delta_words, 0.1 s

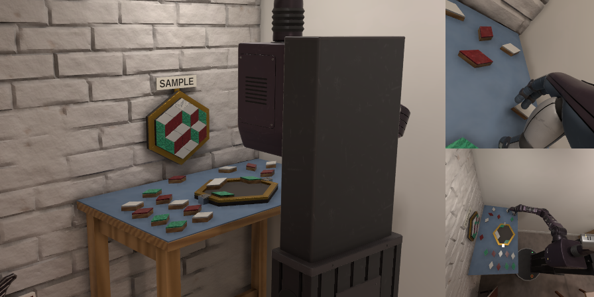R 275 420 1746, 0 100 0, -11 0 99, 48, tips 12 9 104, 19 70 105, 6 70 105, -8 33 55, -18 33 50. Base. Camera 494, 0 21 98, 100 0 0

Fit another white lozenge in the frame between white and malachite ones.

R right 0 tipaway 0 open 1t500500500m500500500r500500500l500500500 B500501467
